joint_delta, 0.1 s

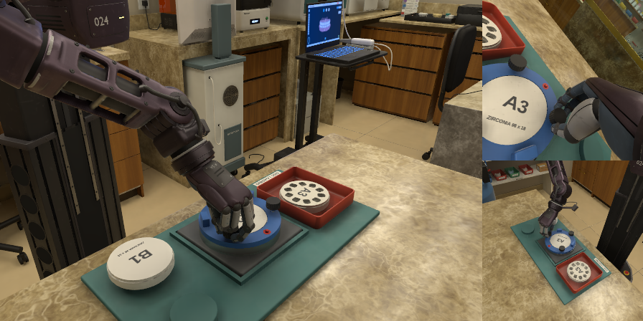R joints 83 56 -120 106 29 -47 90, 499 -243 65, -1 0 -100, 100 -9 -1, 15, tips 10 24 104, 21 53 105, 4 51 104, -8 34 51, -17 33 47. Torso joints 782. Base. Camera 699 -678 427, -34 82 -45, 92 39 0

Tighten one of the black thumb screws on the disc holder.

R470442550498545285710485t508524492i497487496m501491496r500500499l500500498 T498 B500500500
